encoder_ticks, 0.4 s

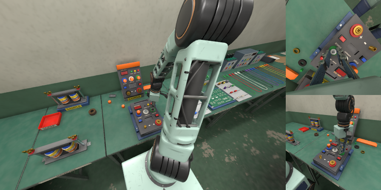R joints 39 20 20 129 -12 34 -66, 369 -131 92, -1 0 -100, -83 56 1, 24. Torso joints 323. Base. Camera -6 105 681, 64 -26 -72, -37 -93 0
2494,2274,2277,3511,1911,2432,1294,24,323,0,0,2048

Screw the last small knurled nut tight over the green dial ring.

2370,2268,2139,3507,1995,2429,1794,15,323,0,0,2048
